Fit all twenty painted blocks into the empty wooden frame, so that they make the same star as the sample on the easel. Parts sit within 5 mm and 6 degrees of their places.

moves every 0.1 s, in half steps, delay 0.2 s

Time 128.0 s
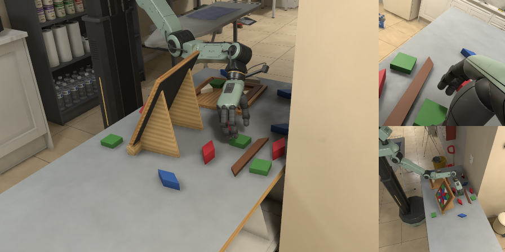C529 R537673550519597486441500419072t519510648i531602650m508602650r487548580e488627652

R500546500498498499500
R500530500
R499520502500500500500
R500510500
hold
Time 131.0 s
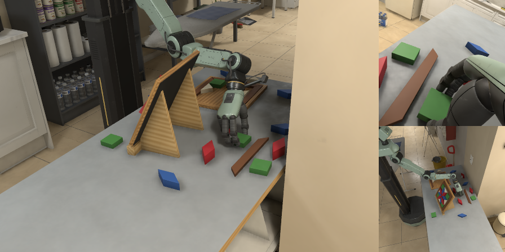C529 R538681550519597486443500418053t520520649i531592650m508592650r487548574e487628653

R544474574500458500500
R550480592500450500500t500510499m500495499r500501497
R551486604500444500500
R547492608501444498500i500495499r500501497
R540494610503446500500
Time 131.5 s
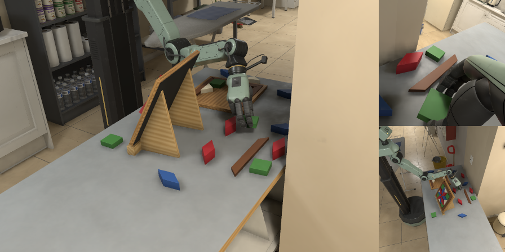C529 R549673569523597493476499403053t520520649i530592650m508592650r487549570e483639663

R535494613503446500500
R529496617503448500500r500502499
R524498620503448500500
R517500619501448498500
R508502620503450500500
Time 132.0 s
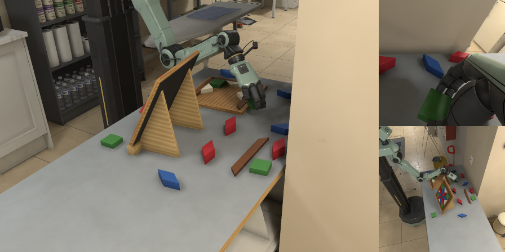C529 R559671601523597505526499404053t519519649i531592650m508592650r487551567e476650678

R503502620503450500500
R497504621503450500500
R488506619503452500500
R484508612503454500500
R481510602503458500500
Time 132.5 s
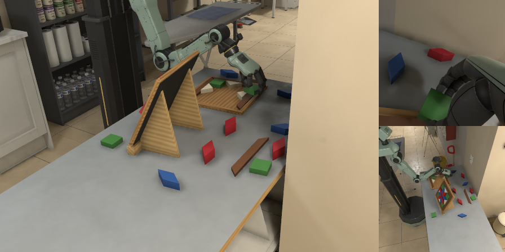C529 R560671635518597515568499426053t519519649i531592650m508592650r487552567e467657691

R482514579503468500500
R486514554504478501500
R492510528504488501500
hold
hold
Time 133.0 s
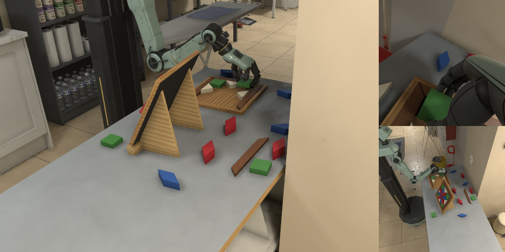C529 R556674656513597519586499449053t519519649i531592650m508592650r487552567e459661699

hold
hold
R500504500
R500510497
R498518499
R500522500
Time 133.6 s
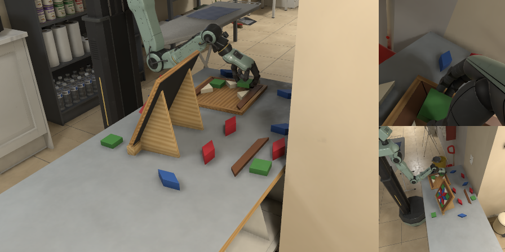C529 R556675657512597521587500450053t519519649i531592650m508592650r487552567e458661699

R503514503
R503504503
R502500501
hold
hold
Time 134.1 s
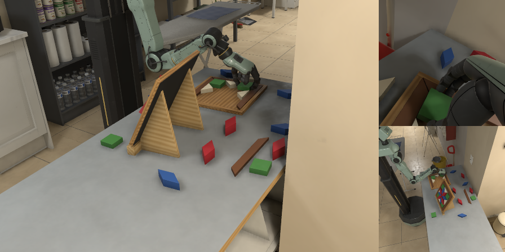C529 R556679657512597521587500450053t519519649i531592650m508592650r487552567e457661700

Rt501505500i500498500m500498500
Rt500501500i500499500m500499500
Rt500499500i500501500m500501500
Ri500501500
Rt500499500i500502500m500502500
Rm500502500
Rt500495500i500505500m500506500r500500501
Ri500505500m500507500r500498505
Rt500497500m500504500r500499506
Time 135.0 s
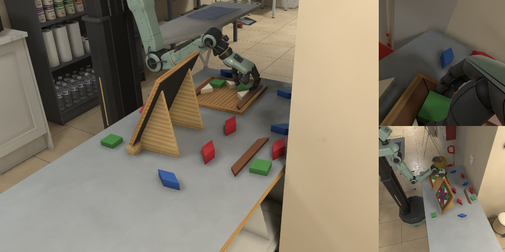C529 R556678657512597521587500450058t519517649i531594650m508594650r487552567e457661700

Rm500502500r500499506
Rr500499506
Rm500499500r500499505
Rr500498505
hold
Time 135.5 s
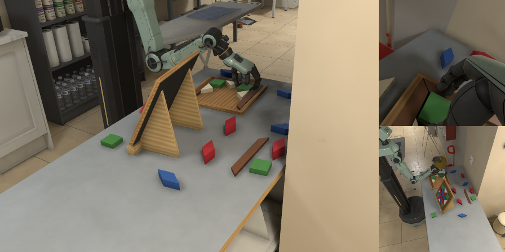C529 R556678657512597521587500450067t519513649i531599650m508600650r487550575e457661700

hold
R511480496499508502500t500504500i500496500m500497500
R526462491496518502500t500505500i500495500m500495500
R552468482492536506500m500495500
R577482474492554509500i500499500m500499500
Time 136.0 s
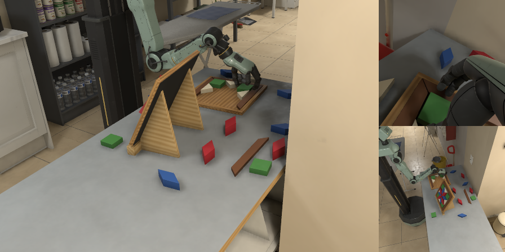C529 R557677657512597520585500448065t519514649i531598650m508598650r487548580e458661700

R591490470491562511500t500507500i499497500m500497500r500500497
R594496470490564512500t500499500i499500500m500500501r500500501
R583498473491556511500t500503500i500497500m500497500r500501500
R569498477494548508500t500498500i500501500m500501500r500500502
R562500476494544508500
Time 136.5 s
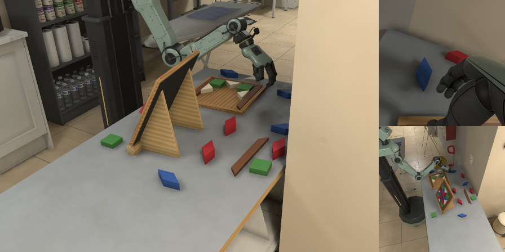C529 R577672649510599508551502414053t519521649i530593650m508593650r487548578e480654696

R557502480494538508500i500501500m500501500
R550504485496532507500
R543506484498530506500
R540506484499528504500
R537510487499524504500
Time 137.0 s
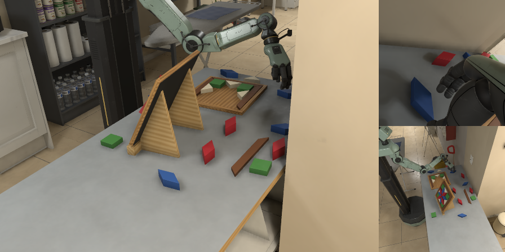C529 R593673642504600501513501401055t519519649i530593650m508594650r487548580e503639694

R532514490499520504500
R518510494499512502500
R504502495
hold
R498498499500500500500
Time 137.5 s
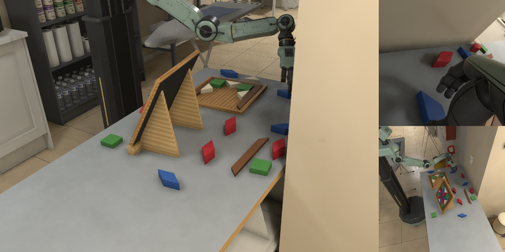C529 R602676639499600500493500400055t519519649i530593650m508594650r487548580e517624692

hold
hold
hold
R500500503
R499508502
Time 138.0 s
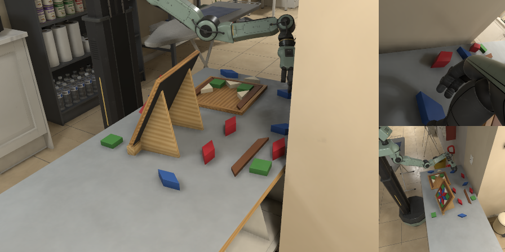C529 R602676639499600500492500400055t519519649i530593650m508594650r487548580e517624692

R500524500
R500530500
R499520502
R500508500
R500504500
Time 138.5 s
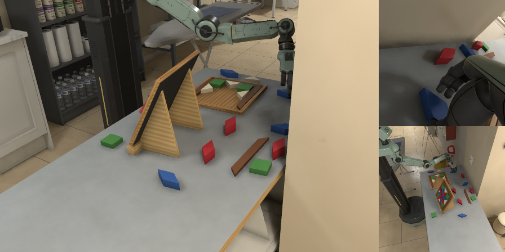C529 R602680639499600500492500400055t519519649i530593650m508594650r487548580e517624692

hold
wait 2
Rt500504500i500497500m500497500
Rt500505500i500495500m500495500
Rt500505500i500495500m500495500
Rt500505500i500495500m500495500
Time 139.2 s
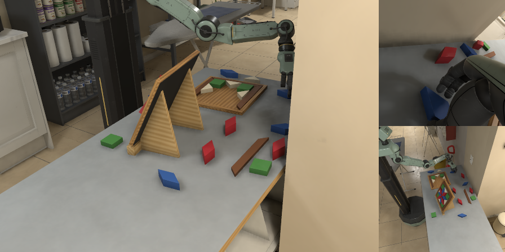C529 R602681639500600500492500400054t519520649i530593650m508593650r487548580e517624692

Rt500504500i500495500m500495500
Rt500504500i500495500m500495500
Rt500505500i500495500m500495500
Rt500500499i500495500m500495500
Rt500503499i500499499m500499499r500500499
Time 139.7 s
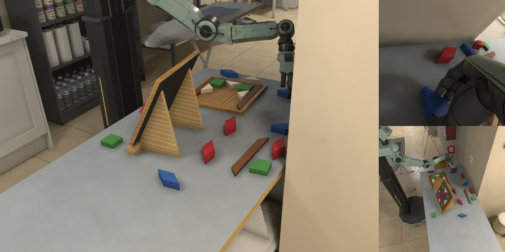C529 R602681639500600500492500400040t520526649i530585650m508586650r487548580e517624692

Rt500508498i500498499m500498498r500500497
Rt501513498i500497499m500497498r500500496
hold
R496488502t501510498r500500496
R490466502i499495499m500495499
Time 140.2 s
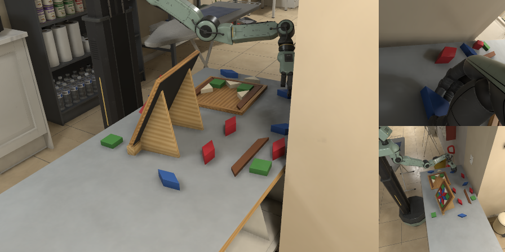C529 R602681639500600500492500400036t519528648i531584650m508584649r487548577e517624692

R479456503500496500500r500500497
R461464506500492500500r500501497
R445476509500490500500
R438480511500490500500r500501497
R432484513502488501500
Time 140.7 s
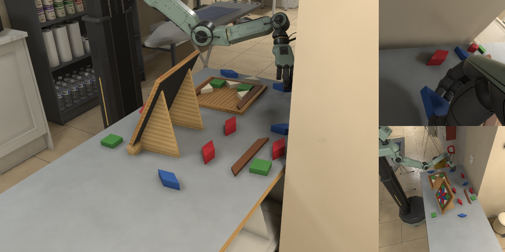C529 R596673640500600500496500400036t520528648i531584650m509584650r487549572e512630693

R426488513500486503500r500501497
R420492514500486503500
R410496516500486503500
R402498517502484501500r500502499
R398502518502482501500
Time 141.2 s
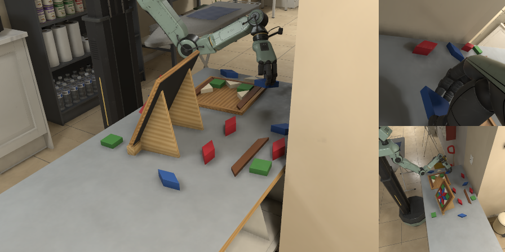C529 R575669644500600500509500400036t520528648i531584650m509584650r487550568e495645696

R398506518500482503500
R413514516499484502500
R436520511500488503500
R465514504500494503500
R489506501
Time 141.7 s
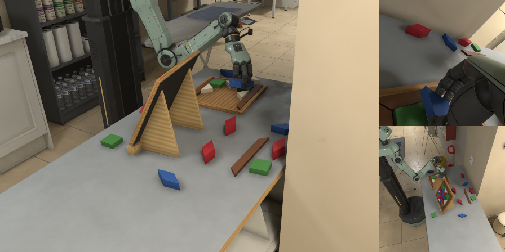C529 R552670649501600499524499403036t520528648i531584650m509584650r487552567e471658702

hold
hold
R494502500500502500500
R490504499
R493506499500502500500
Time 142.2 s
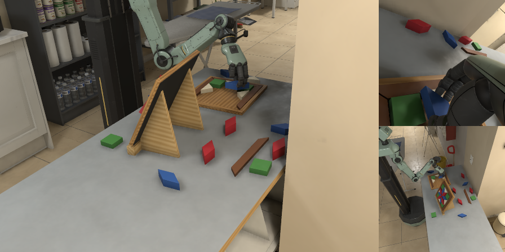C529 R547672649500600499526499403036t520528648i531584650m509584650r487552567e466660703

R497508500
R500510500
R500512500
R498514499
R500514500
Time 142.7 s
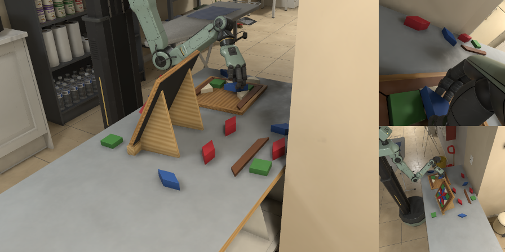C529 R546674649500600499525499403036t520528648i531584650m509584650r487552567e464660704

R503512500
R506508500
hold
hold
hold
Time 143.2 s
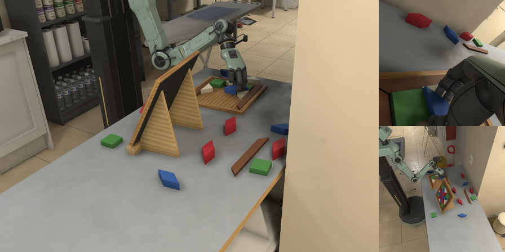C529 R546677649500600499525499403036t520528648i531584650m509584650r487552567e463661704

Rt501504499i500497499m500497499
Rt500499500i500499500m500499500
Ri500501500m500501500
hold
Rt500500499i500502500m500502500
Rt500499500i500502500m500502500
Rt500495500i500505500m500505500r500500501
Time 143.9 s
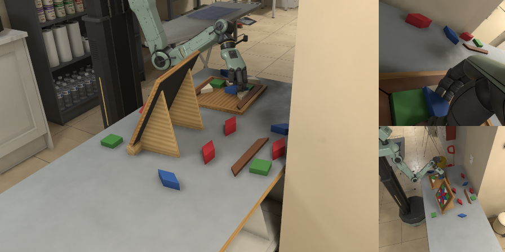C529 R546677649500600499525499403039t520526648i531585650m509585650r487552567e463661704

Rt500496501r500498505
Rr500499506
Rr500499506
Rr500499506
Rr500498505
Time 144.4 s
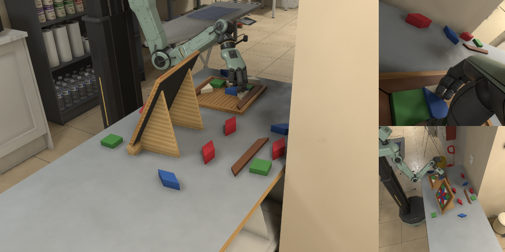C529 R546677649500600499525499403048t520522649i531590650m509590650r487551571e463661704

Rr500498505
hold
hold
R501472498t500497500i500503500m499503500
R504442493
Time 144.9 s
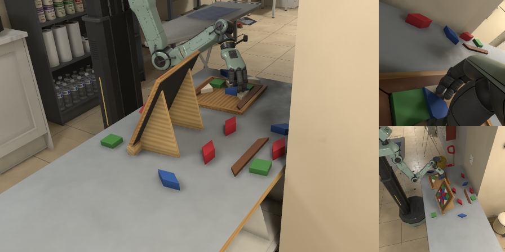C529 R546677649500600499525499403049t520522649i531590650m509590650r487548579e463661704

R512422473i500503500m500503500
R522414453502502501500
R532418428
R541430409500504500500
R544446396
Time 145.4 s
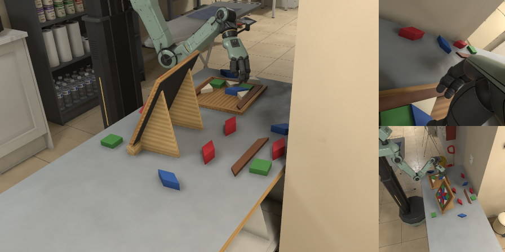C529 R549661644500600500524500403055t519519649i531593650m508593650r487548580e474656698

R545456391498504499500
R548466388498504499500
R550474388498504499500
R548480388498506499500
R546484390
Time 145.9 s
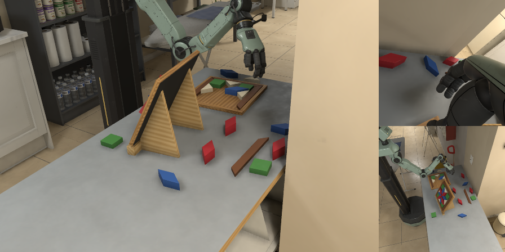C529 R561647615499600500521501402055t519519649i531593650m508594650r487548580e493642680

R544490398497504497500
R541496409497504497500
R539498417
R534502429497502497500
R529504435
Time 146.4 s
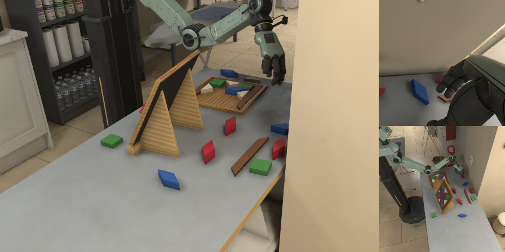C529 R573643586498600501517501401055t519519649i531593650m508594650r487548580e503623662

R528506440497502497500
R525510445497504497500
R522514456
R514512478
hold
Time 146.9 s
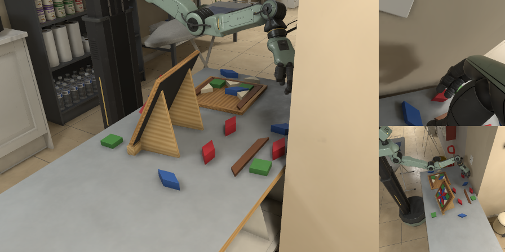C529 R580644568499600501515501401055t519519649i531593650m508594650r487548580e509604652

R502504501
hold
hold
hold
hold
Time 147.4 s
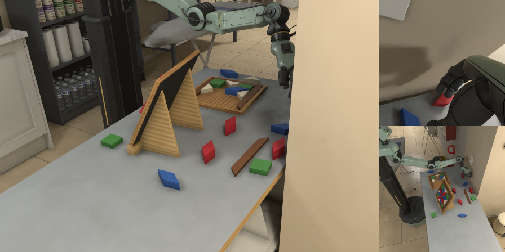C529 R582645565499600500514500401055t519519649i531593650m508594650r487548580e510600650

R500504503
R500514503e500516500
R500528500e500530500
R501540498e498538499
R501550498e498540499
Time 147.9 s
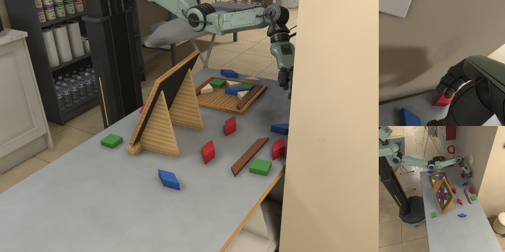C529 R582647565500600500514500401055t519519649i531593650m508594650r487548580e510602651

R500546500e498540499
R499538502e498540499
R500534500e498538499
R500538500e500540500
R500540500e500540500
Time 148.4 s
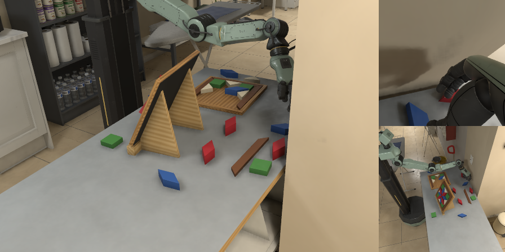C529 R582659565500600500514500401055t519519649i531593650m508594650r487548580e510613651

R500538500e500538500
R500536500e500538500
R500536500e500540500
R500536500e500540500
R500526500e501536498
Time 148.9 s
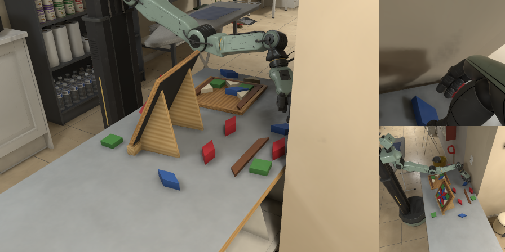C529 R582670565500600500514500401055t519519649i531593650m508594650r487548580e510623651

R500512500
hold
hold
hold
hold
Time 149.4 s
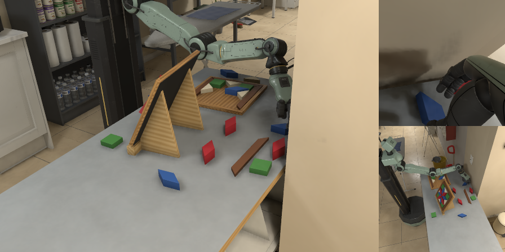C529 R582675565500600500514500401055t519519649i531593650m508594650r487548580e510630650

R500520500501500498500
R500534500
R500530500
R500514500
hold
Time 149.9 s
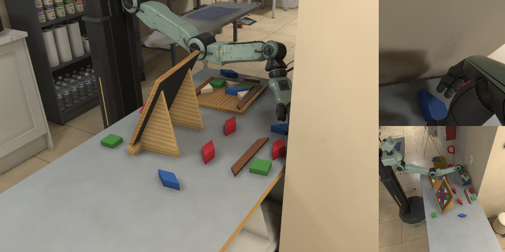C529 R582679565500600500514500401055t519519649i531593650m508594650r487548580e509631651

hold
Rt500503500i500498500m500498500
R500502500t500506500i500495500m500495500
Rt500506500m500495500
Rt500505500i500495500m500495500
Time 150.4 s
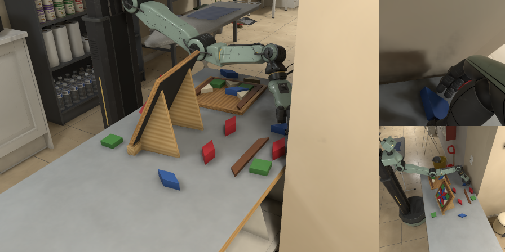C529 R582681565500600500514500401054t520520649i531593650m508593650r487548580e509632651

Rt500504500i500495500m500495500
Rt500504500i500495500m500495500
Rt500504500i500495500m500495500
Rt500500499i500499500m500495500
Rt500504499i500499500m500499499
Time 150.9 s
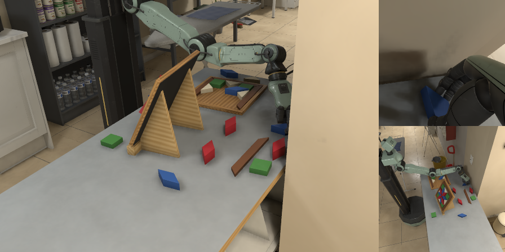C529 R582681565500600500514500401039t520527649i531585650m508585650r487548580e509632651

Rt500508498i499498499m500498498r500500497
Rt501512498i499496499m500497498r500500496
hold
Rr500500496
Ri500495499m499495499
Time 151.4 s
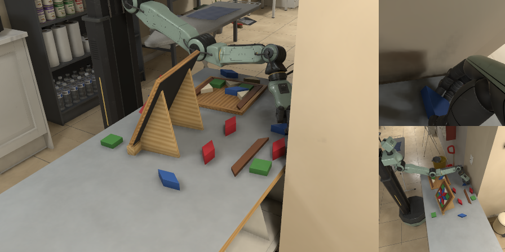C529 R582681565500600500514500401037t520529648i530584650m509584649r487548577e509632651

Rr500500497
Rr500501497
R500492500
R500482500r500501497e501480498
R500468500e500464500
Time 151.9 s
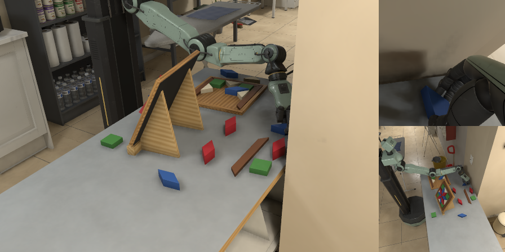C529 R582681565500600500514500401036t520529648i531584650m508584650r487549572e509632651

R500458500t500509498r500501497e500454500
R499450502e501454498
R500442500e501452498
R500448500r500501499e501454498
R500454500e501456498
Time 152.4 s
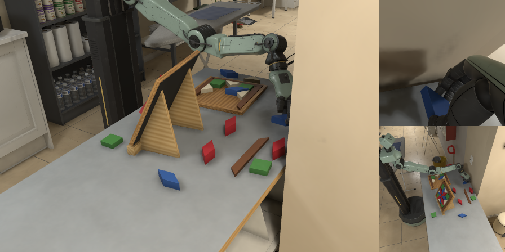C529 R582670565500600500514500401036t519529648i531584650m508584650r487550568e509623651

R499460502e500458500
R500458500e500456500
R500456500e501454498
R500454500e501454498
R499456502e500456500
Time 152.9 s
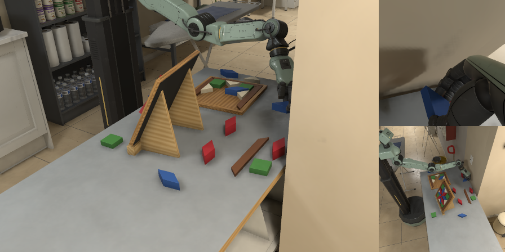C529 R582657565500600500514500401036t519529648i531584650m508584650r487551567e509610651

R500456500e500456500
R500458500e501456498
R500460500e500456500
R500466500e500458500
R500478500e500470500
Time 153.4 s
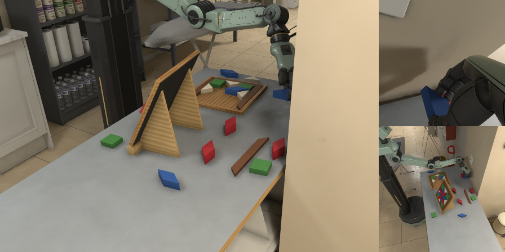C529 R582645565500600500514500401036t519529648i531584650m508584650r487551567e509598651

hold
hold
hold
hold
hold
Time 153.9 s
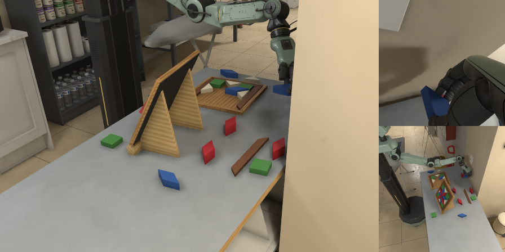C529 R582642565500600500514500401036t519529648i531584650m508584650r487551567e509592651

R491502516500492500500
R484508534500484500500
R478514544502480501500
R474514549502476501500
R472516552500474500500
R469516558500472500500
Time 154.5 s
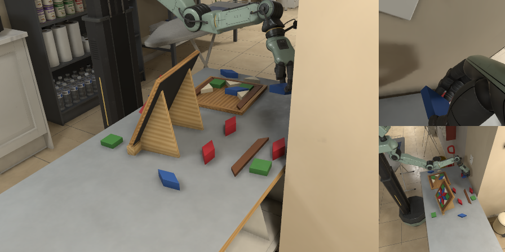C529 R579643571500600500524500403036t519529648i531584650m508584650r487551567e505604655

R466518568503468500500
R462520575503464500500
R454522585502460501500
R451526595502454501500
R447528602502450501500
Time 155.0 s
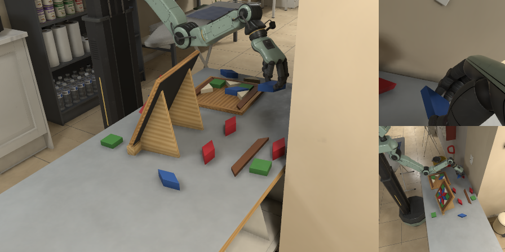C529 R572647586501600500548500412036t519529648i531584650m508584650r487551567e492624665

R446526604504448501500
R446526607504448501500
R446528607503448503500
R446528607503448503500
R446528607504448501500
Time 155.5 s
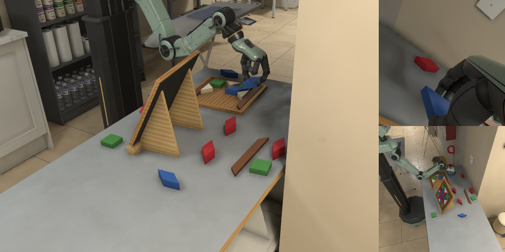C529 R557654616501600499584499446036t519529648i531584650m508584650r487551567e475641679

R445530605503450500500
R445532605503450500500
R449532601503450503500
R453532596503452503500
R460528581504460501500
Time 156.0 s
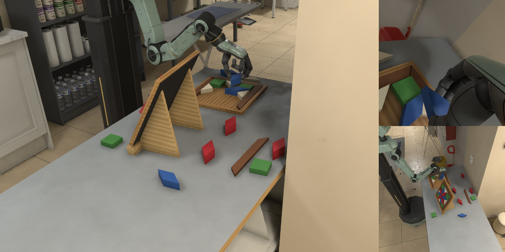C529 R542662645501600499600499491036t519529648i531584650m508584650r487551567e459650694

R468524562504470501500
R480516538502482501500
R493506515502492501500
hold
hold
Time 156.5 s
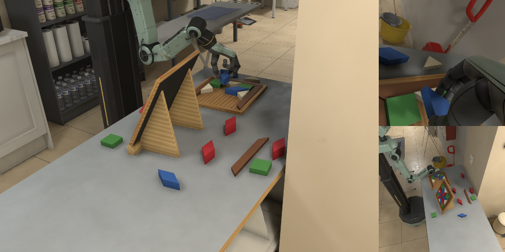C529 R533669665500600500597500524036t519529648i531584650m508584650r487551567e449653704

hold
R499506502
R497512500500498500500
R497512500
R500510500
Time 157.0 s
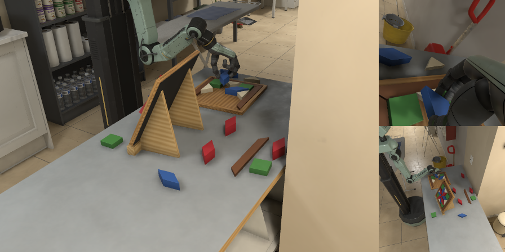C529 R532670665500600501597500525036t519529648i531584650m508584650r487551567e449653704

R503510500
R503508500
R500508500
R500510500
R500508500
